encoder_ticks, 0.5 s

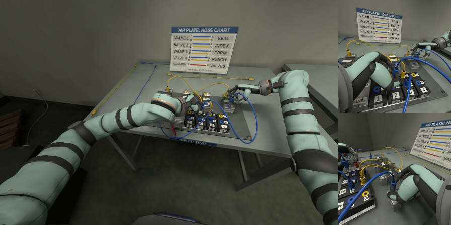R joints 65 33 3 59 121 -116 31, 627 -194 79, -39 59 -70, 80 60 6, 3, tips 14 27 90, 15 48 92, 5 38 53. L joints 71 37 -48 116 53 -75 130, 535 -66 105, 8 -79 -61, -100 -9 -1, 2, tips 15 -28 90, 15 -48 92, 5 -37 53. Torso joints 168. Base. Head 9 33. Camera 200 13 423, 68 12 -72, 14 -99 -3
2790,2427,2087,2719,3430,731,2399,3,14,27,90,15,48,92,5,38,53,2852,2469,1497,3364,2653,1195,3530,2,15,-28,90,15,-48,92,5,-37,53,168,0,0,2048,2145,2427

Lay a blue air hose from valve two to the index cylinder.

2792,2427,2086,2717,3429,731,2398,0,15,33,88,16,41,88,5,38,53,2815,2461,1485,3357,2605,1224,3515,0,16,-33,88,16,-41,88,5,-38,52,168,0,0,2048,2145,2427
